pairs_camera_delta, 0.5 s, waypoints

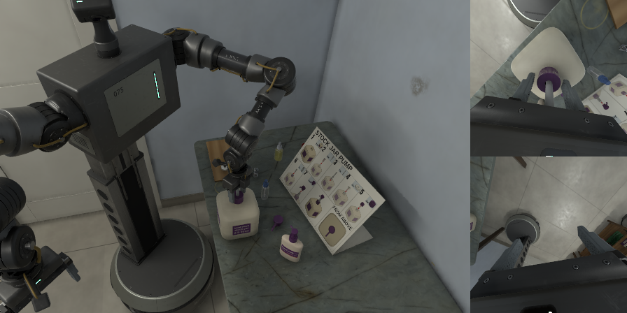R -388 300 723, 0 71 71, -56 59 -59, 110. L 9 141 1276, 0 71 71, 65 -54 53, 54. Base. Camera 1189, 0 -71 -71

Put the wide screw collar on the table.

R: position x=+0 y=+0 z=+0 | L: position x=+0 y=+0 z=+0 rotation rx=+0.0 ry=+25.7 rz=+26.2 | base forward=+0 left=+0 turn_left=+0.0
